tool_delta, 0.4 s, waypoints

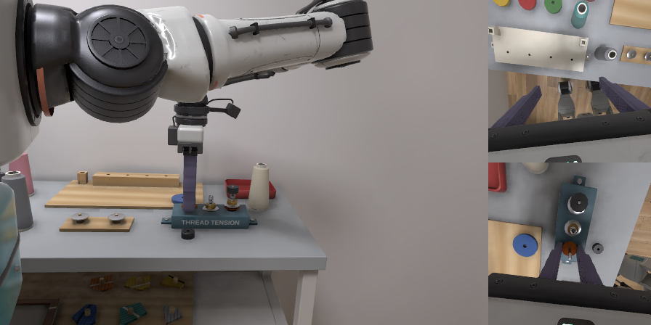R -99 269 719, 0 100 0, 12 0 -99, 32. L -520 109 557, 0 100 0, 93 0 38, 128. Base. Camera 316, 2 24 97, 100 -6 0

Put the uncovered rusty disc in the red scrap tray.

R501500467500500507494
